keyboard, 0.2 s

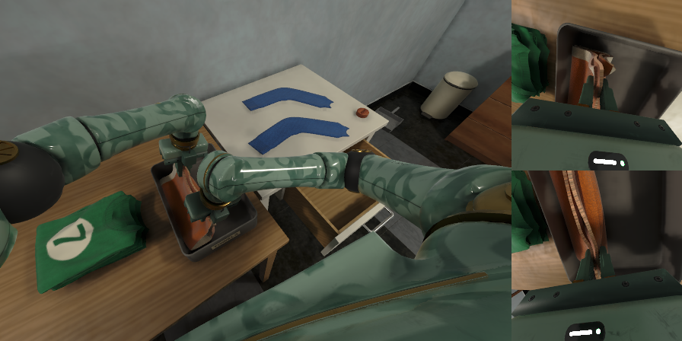R -125 496 213, -34 94 5, 82 27 51, 12. L -211 494 351, -28 96 -7, 81 27 51, 12. Base. Head -26 54. Camera 573, 0 81 58, 100 0 0

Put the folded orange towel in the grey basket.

R> d3 f3 w2 x5 L> d3 f3 w2 x5
